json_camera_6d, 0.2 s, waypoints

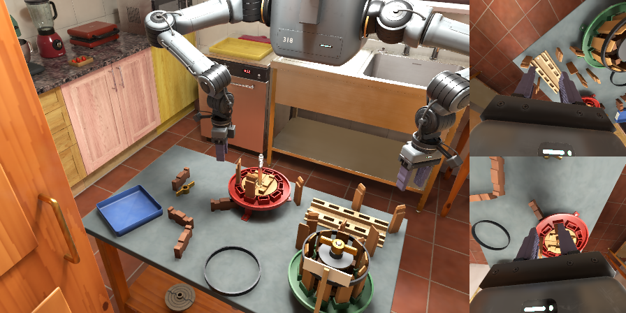R -45 -9 1239, 0 82 58, 18 -57 80, 40. L 496 75 988, -1 82 58, -96 15 -22, 48. Base. Camera 1731, 0 -82 -58
{"right": {"position": [-0.045, -0.009, 1.239], "rotation": [-0.984, -0.102, 0.146, 0.178, -0.567, 0.804], "gripper": 0.040}, "left": {"position": [0.496, 0.075, 0.988], "rotation": [0.271, 0.556, -0.786, -0.963, 0.152, -0.224], "gripper": 0.048}, "base": [0.000, 0.000, 0.000]}

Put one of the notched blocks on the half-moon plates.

{"right": {"position": [-0.046, -0.010, 1.238], "rotation": [-0.984, -0.102, 0.146, 0.178, -0.567, 0.804], "gripper": 0.040}, "left": {"position": [0.496, 0.075, 0.988], "rotation": [0.271, 0.556, -0.786, -0.963, 0.152, -0.224], "gripper": 0.048}, "base": [0.038, -0.030, 0.000]}
